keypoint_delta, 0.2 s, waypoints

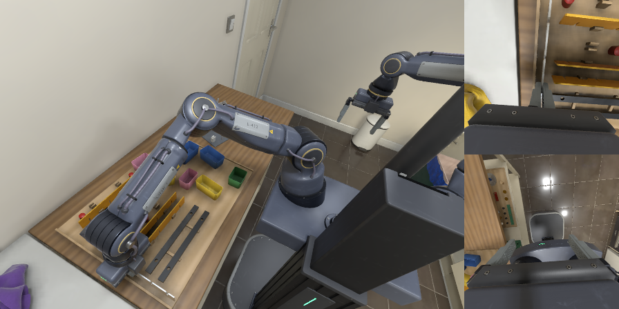R 524 411 643, 0 100 0, 90 0 -43, 110. L -170 653 189, 0 100 0, 45 0 90, 2. Base. Camera 695, 10 70 71, 99 -15 0

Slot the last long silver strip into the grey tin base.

R500500500500500500500500500 L502444503497500496502500503 B500500499
